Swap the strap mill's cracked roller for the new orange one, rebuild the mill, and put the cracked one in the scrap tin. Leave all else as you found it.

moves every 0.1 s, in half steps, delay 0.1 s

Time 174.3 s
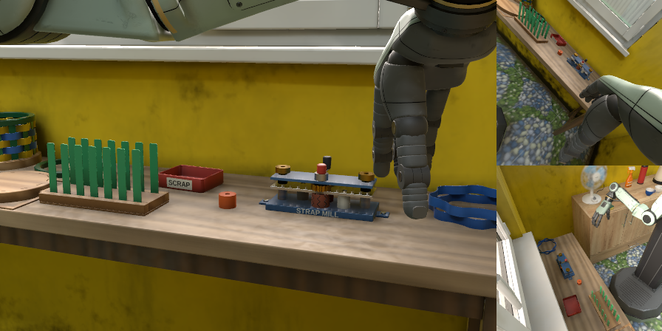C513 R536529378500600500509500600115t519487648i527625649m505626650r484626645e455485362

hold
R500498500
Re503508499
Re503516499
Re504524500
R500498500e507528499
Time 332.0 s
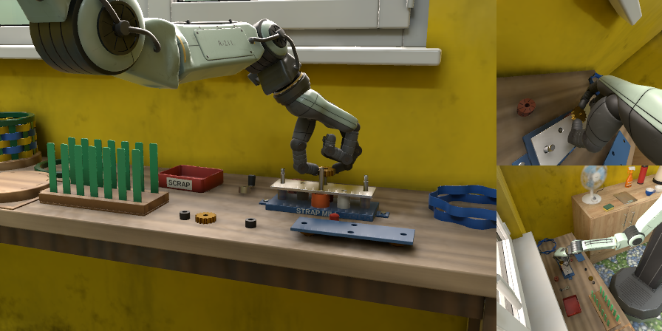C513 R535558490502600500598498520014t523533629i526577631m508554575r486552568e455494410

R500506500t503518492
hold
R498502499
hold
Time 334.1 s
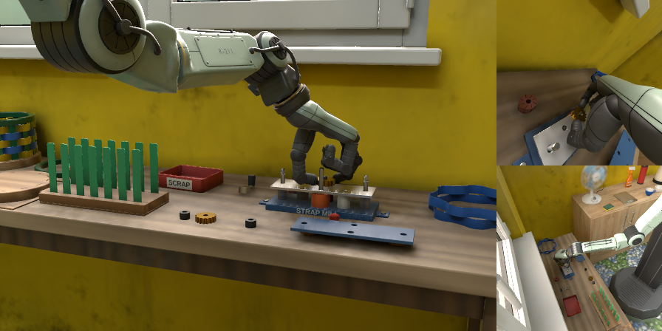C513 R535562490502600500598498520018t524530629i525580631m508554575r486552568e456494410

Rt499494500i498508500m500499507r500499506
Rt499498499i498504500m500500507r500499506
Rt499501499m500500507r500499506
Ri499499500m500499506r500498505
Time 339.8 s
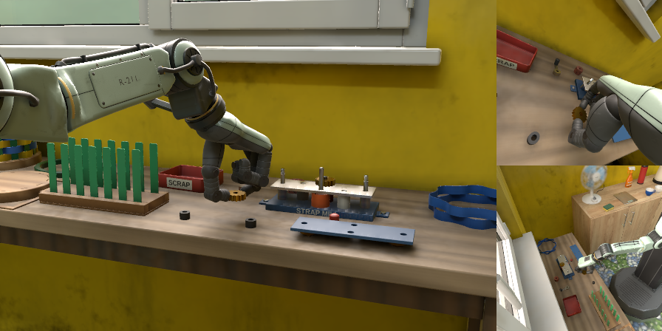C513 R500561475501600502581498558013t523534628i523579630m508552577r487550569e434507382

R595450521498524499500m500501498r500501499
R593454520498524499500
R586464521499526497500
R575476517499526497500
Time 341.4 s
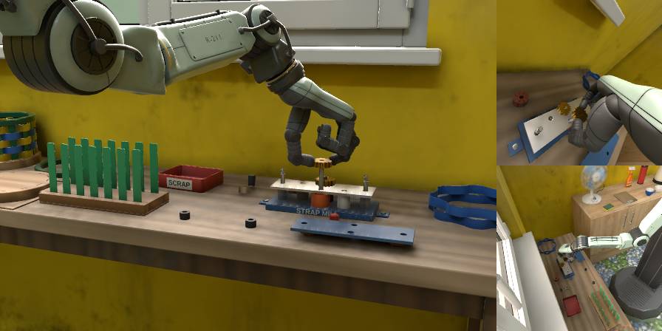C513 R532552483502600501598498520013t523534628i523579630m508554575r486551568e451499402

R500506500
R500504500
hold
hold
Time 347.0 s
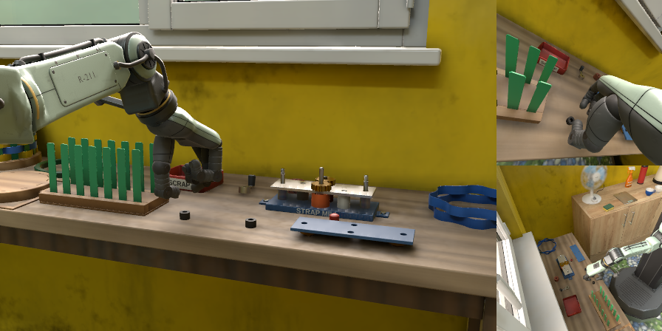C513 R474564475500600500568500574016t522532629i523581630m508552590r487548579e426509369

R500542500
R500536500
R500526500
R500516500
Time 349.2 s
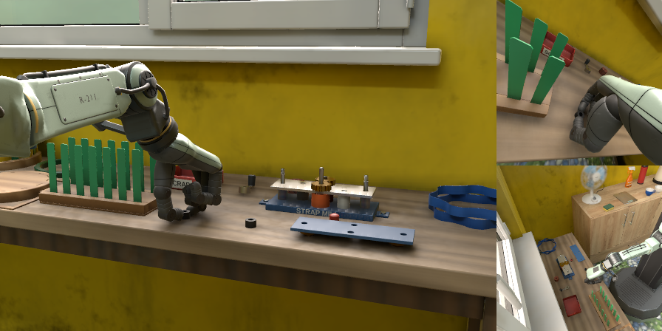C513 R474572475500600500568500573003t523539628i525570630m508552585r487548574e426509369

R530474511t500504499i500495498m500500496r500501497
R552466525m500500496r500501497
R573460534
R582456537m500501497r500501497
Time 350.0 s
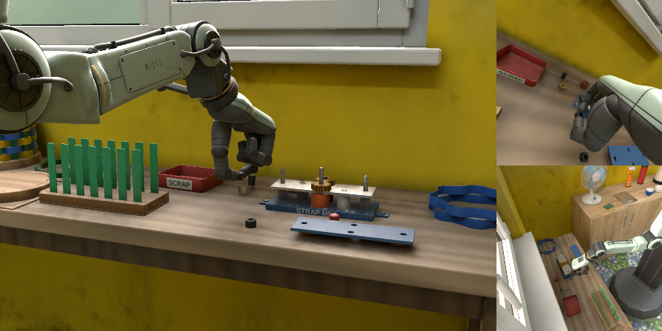C513 R501556487500600500568500574004t522539629i524570631m508553577r487550568e440505391

R569476532
R551490523
R534500513
R517508507
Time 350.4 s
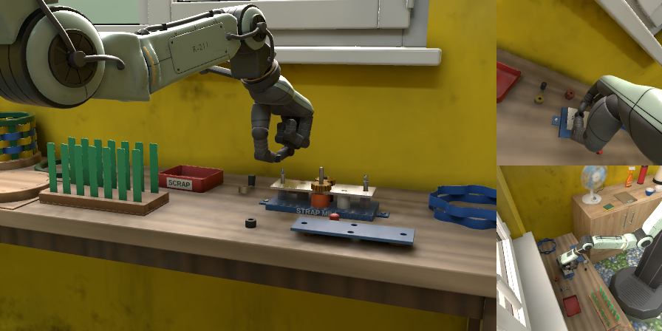C513 R515552493500600499568501574004t522539629i524570631m508554576r487552567e448501399

R507510504
hold
R500504500
hold
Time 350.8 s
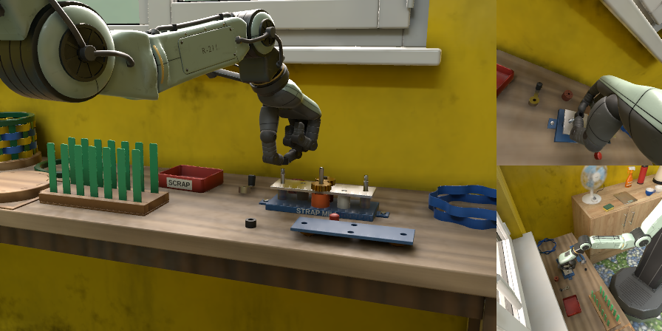C513 R517553494500600500568500574004t522539629i524570631m508554576r487552567e449500399

hold
hold
R498502499
R498508499
R500510500
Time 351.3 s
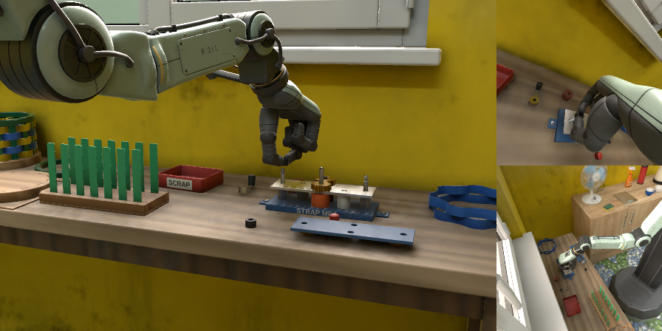C513 R517554493500600500568500573004t522539629i524570631m508554576r487552567e448501399

R500510500
R500506500
R500504500
hold
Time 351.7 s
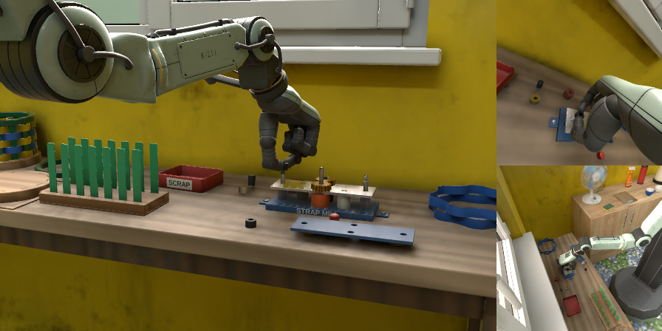C513 R517556493500600500568500573004t522539629i524570631m508554576r487552567e448501399

hold
hold
R500512500
R498522499
R498524499
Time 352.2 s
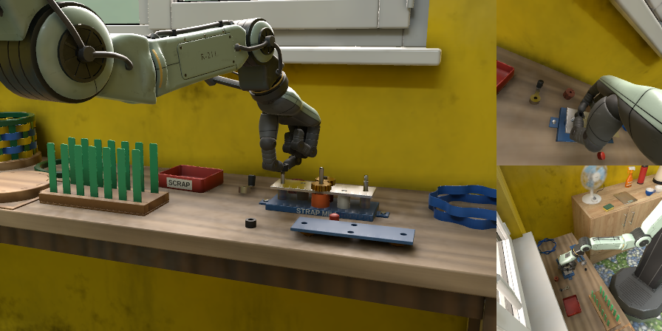C513 R517558493500600500568500573004t522539629i524570631m508554576r487552567e448501399

R500520500
R500514500
R502508501
hold
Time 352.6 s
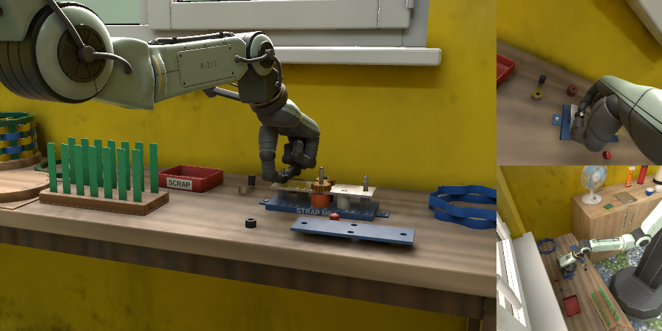C513 R517562493500600500568500573004t522539629i524570631m508554576r487552567e449500399

R500500500
hold
hold
Rt500502499i501498499
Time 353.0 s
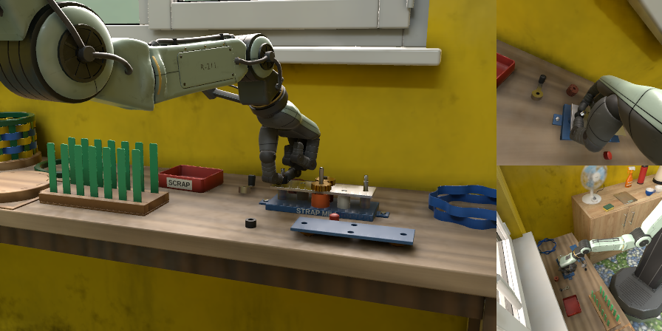C513 R517562493500600500568500573004t522538629i524570631m508554576r487552567e449501399

Rt500501500i500499500
Rt500499500i500501500
hold
Rt500499500i500501500
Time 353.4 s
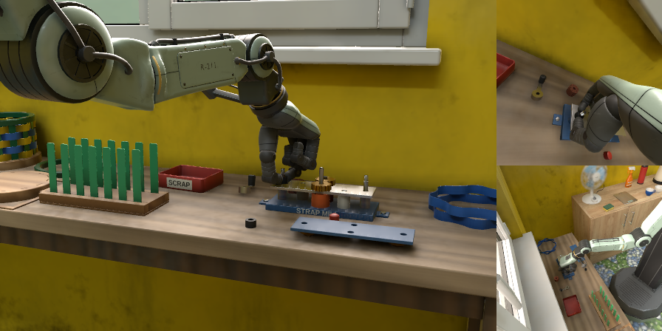C513 R517562493500600500568500573006t522537629i524571631m508554576r487552567e449501399

Rt500499500i500501500
Rt500494501i499506500m500500501r500500501
Rt500491501i498512499m500499506r500498505
Rt500495500i499509500m500498509r500499506
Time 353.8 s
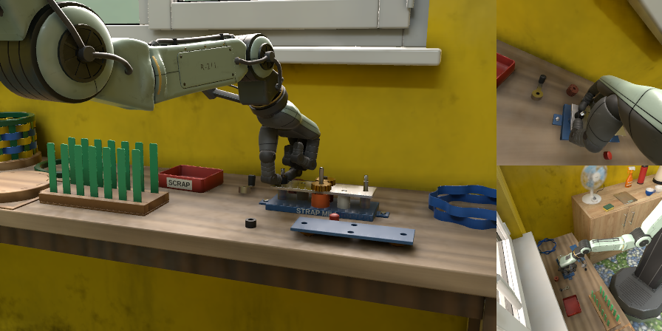C513 R517562493500600500568500573015t522531630i523577631m508553578r487551569e449501399

Rt500500499m500498509r500499506
Ri500499500m500500507r500499506
Ri500499500m500501505r500498505
Rr500498504
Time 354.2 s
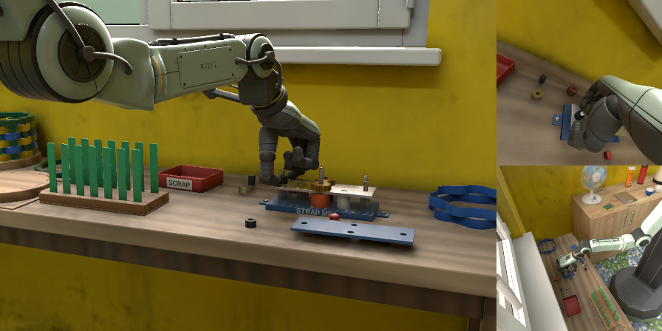C513 R517562493500600500568500573016t522531629i523581631m508552588r487549577e449501399

Rr500499502
hold
R500482500
R500454500
R491446484500496500500
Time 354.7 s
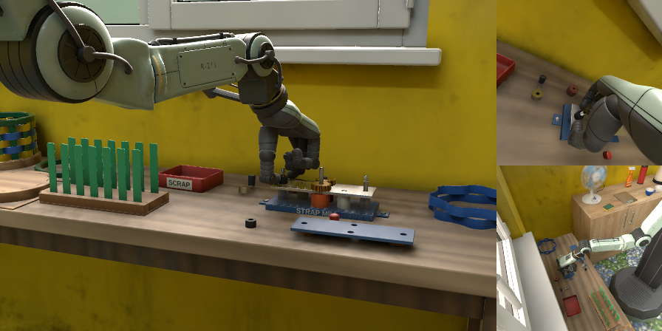C513 R517559493500600500568500573016t522531629i523581631m508552589r487548579e448501399

R474464450500494500500
R462492426499492502500
R457518414499488502500
R458532417500486500500
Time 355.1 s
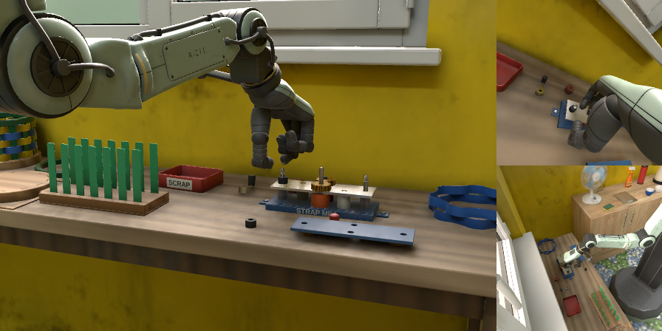C513 R511553482500600500564500577016t522531629i523581631m508552589r487548579e440506386

R462536426500486500500
R471530444499486502500
R480522460499486502500
R490516477499488502500
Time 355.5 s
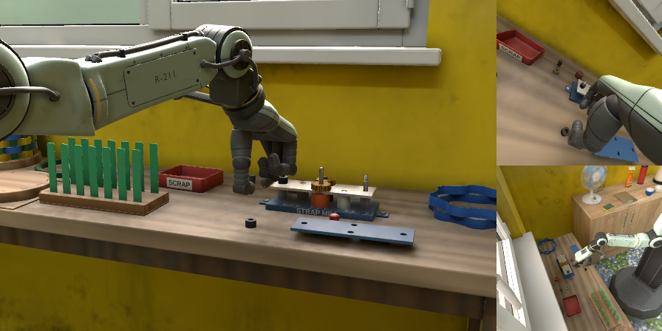C513 R503560467500600500555500584016t522531629i523581631m508552589r487548579e432508375

R495512488499492502500
R496508495
hold
R500500500500500500500
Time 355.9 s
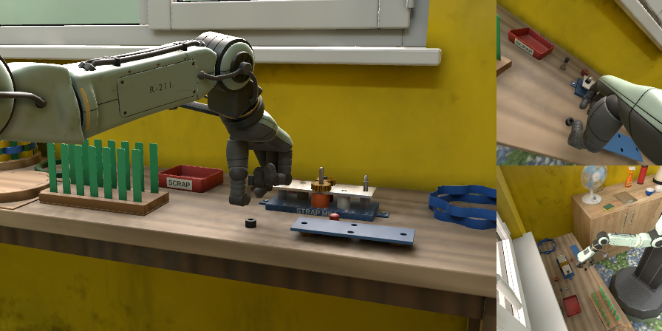C513 R502562465500600500551500586016t522531629i523581631m508552589r487548579e432508374

hold
hold
R499520497
R499538497
R498542499
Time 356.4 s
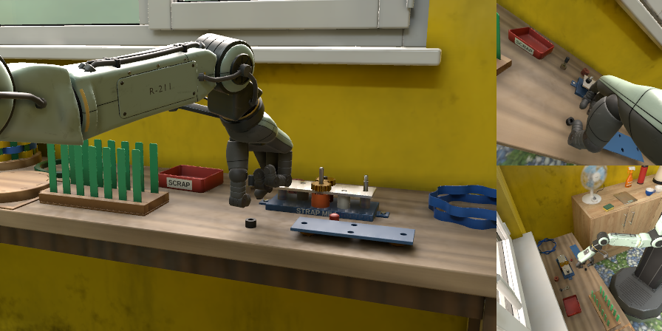C513 R502565464499600500551500586016t522531629i523581631m508552589r487548579e431508374

R500536500
R500526500
R500514500
R500506500
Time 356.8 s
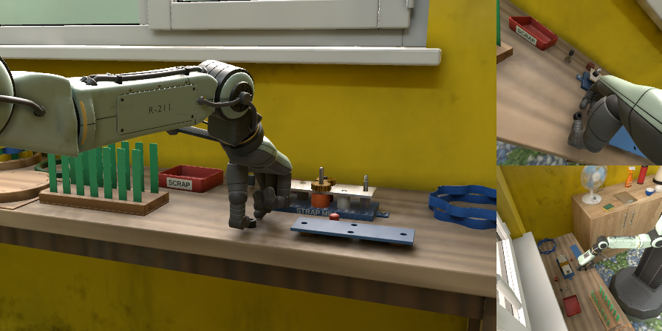C513 R502572464499600500551500586016t522531629i523581631m508552589r487548579e432508374

hold
hold
Rt500502500i500498500
Rt500505500i500495500
hold
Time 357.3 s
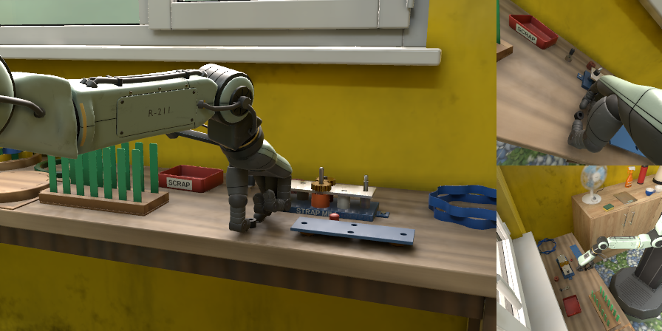C513 R502573465500600500551500586013t522533629i523579631m508552589r487548579e432508374

Ri501495500
Rt500502500i501495500
Ri501495500
Rt500502500i500495500
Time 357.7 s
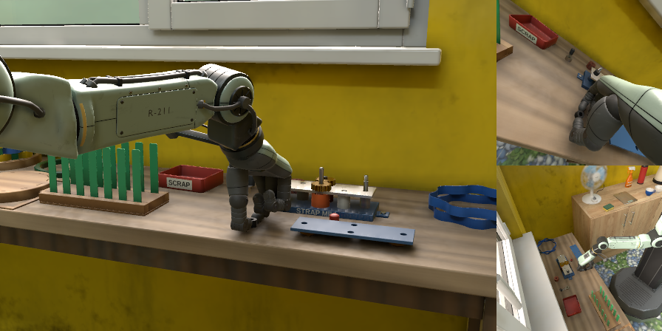C513 R502573465500600500551500586006t522537629i524572631m508552589r487548579e432508374

Rt500498500i500499500
Rt500501499i500499499m500500499r500500499
Rt501504498i501497498m500500496r500500497
Rr500500496
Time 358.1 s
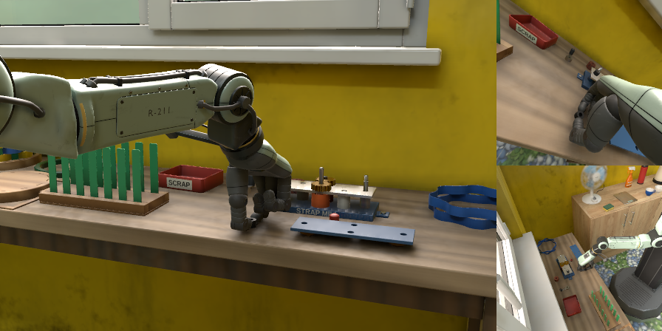C513 R502573465500600500551500586006t522537628i524571630m508553588r487548578e432508374

R500492500t501504499i501496499m500500496r500500496
R500482500m500500496r500500497
R504462502t500504499i500496499m500500496r500500497
R513446505t500505499i500495498m500500496r500501497
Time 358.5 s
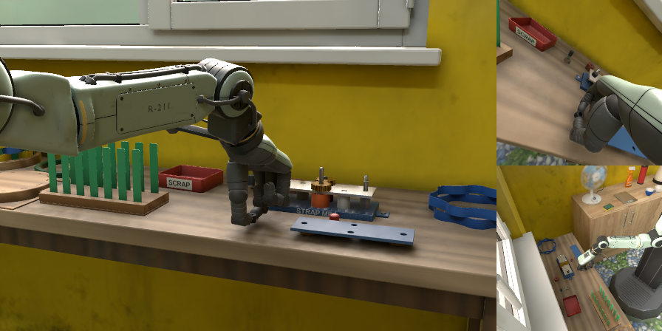C513 R502568465500600500551500586005t522538628i525570631m508553582r487548573e432508374

R539436512m500500496r500501497
R564436520m500500496r500501497
R583448528
R591462530m500501498r500501498
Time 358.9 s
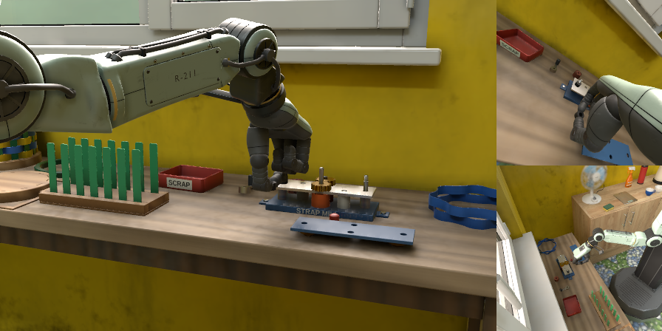C513 R515555469500600500551500586004t521538629i524570631m508553577r487550570e441506382

R594468532
R595474530t502505498m500501499r500501498
R597480531
R594486532
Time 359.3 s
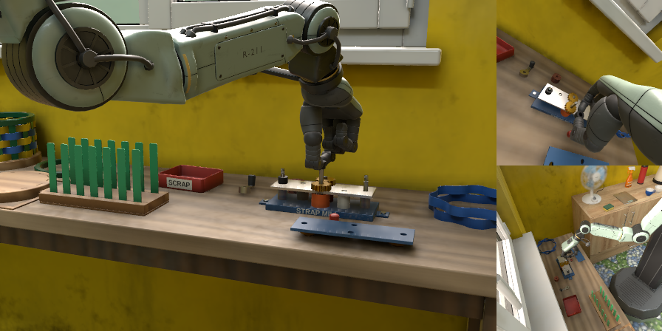C513 R536550475499600500551501586005t522538629i524570631m508554576r487551568e459499394

R583496528
R566508521
R541516513
R520520506
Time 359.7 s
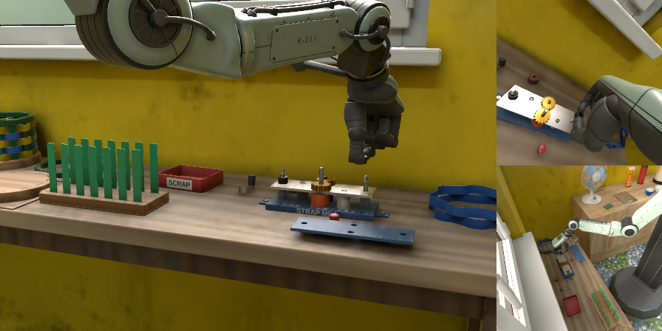C513 R551551480499600500551501586005t522538629i524570631m508554576r487551567e471491401

R505518503
R499512502
R499506502
hold
